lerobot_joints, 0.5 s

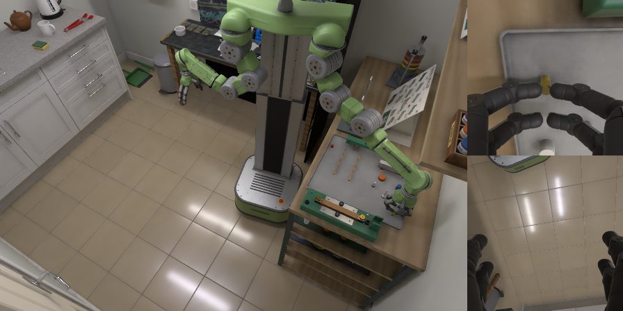R joints 101 -36 72 79 116 153 33, 22 -513 144, 0 0 -100, 95 -31 0, 126, tips 18 -74 147, 18 74 147, -18 74 147, -18 -74 147. L joints 59 35 34 6 27 -91 44, 364 676 32, 0 0 -100, -23 -97 0, 7, tips 18 12 130, 18 -11 131, -18 -10 130, -18 10 130. Torso joints 786. Base. Camera 1246 241 1341, -57 -24 -79, -34 94 -4
{"right_j1.pos": 100.7, "right_j2.pos": -35.7, "right_j3.pos": 71.6, "right_j4.pos": 78.6, "right_j5.pos": 116.1, "right_j6.pos": 152.6, "right_j7.pos": 33.2, "right_grip.pos": 100, "right_thumb_x.pos": 18.4, "right_thumb_y.pos": -73.9, "right_thumb_z.pos": 146.7, "right_index_x.pos": 18.4, "right_index_y.pos": 73.7, "right_index_z.pos": 146.7, "right_middle_x.pos": -18.4, "right_middle_y.pos": 73.7, "right_middle_z.pos": 146.7, "right_ring_x.pos": -18.4, "right_ring_y.pos": -73.7, "right_ring_z.pos": 146.7, "left_j1.pos": 59.5, "left_j2.pos": 35.4, "left_j3.pos": 34.4, "left_j4.pos": 6.4, "left_j5.pos": 27.3, "left_j6.pos": -91.0, "left_j7.pos": 44.0, "left_grip.pos": 5, "left_thumb_x.pos": 18.3, "left_thumb_y.pos": 11.7, "left_thumb_z.pos": 130.5, "left_index_x.pos": 18.4, "left_index_y.pos": -11.1, "left_index_z.pos": 130.7, "left_middle_x.pos": -18.4, "left_middle_y.pos": -9.5, "left_middle_z.pos": 130.3, "left_ring_x.pos": -18.4, "left_ring_y.pos": 9.9, "left_ring_z.pos": 130.3, "t1.pos": 786.4, "forward.pos": 0.0, "left.pos": 0.0, "turn_left.pos": 0.0}

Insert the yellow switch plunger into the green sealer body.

{"right_j1.pos": 100.7, "right_j2.pos": -35.8, "right_j3.pos": 71.7, "right_j4.pos": 78.6, "right_j5.pos": 116.1, "right_j6.pos": 152.6, "right_j7.pos": 33.2, "right_grip.pos": 100, "right_thumb_x.pos": 18.4, "right_thumb_y.pos": -73.8, "right_thumb_z.pos": 146.7, "right_index_x.pos": 18.4, "right_index_y.pos": 73.6, "right_index_z.pos": 146.7, "right_middle_x.pos": -18.4, "right_middle_y.pos": 73.6, "right_middle_z.pos": 146.7, "right_ring_x.pos": -18.4, "right_ring_y.pos": -73.6, "right_ring_z.pos": 146.7, "left_j1.pos": 59.5, "left_j2.pos": 35.5, "left_j3.pos": 34.2, "left_j4.pos": 6.4, "left_j5.pos": 27.2, "left_j6.pos": -90.9, "left_j7.pos": 43.9, "left_grip.pos": 0, "left_thumb_x.pos": 18.3, "left_thumb_y.pos": 6.5, "left_thumb_z.pos": 127.8, "left_index_x.pos": 18.4, "left_index_y.pos": -2.5, "left_index_z.pos": 126.5, "left_middle_x.pos": -18.4, "left_middle_y.pos": -2.5, "left_middle_z.pos": 126.8, "left_ring_x.pos": -18.4, "left_ring_y.pos": 2.3, "left_ring_z.pos": 126.9, "t1.pos": 786.3, "forward.pos": -0.1, "left.pos": -0.1, "turn_left.pos": 0.0}
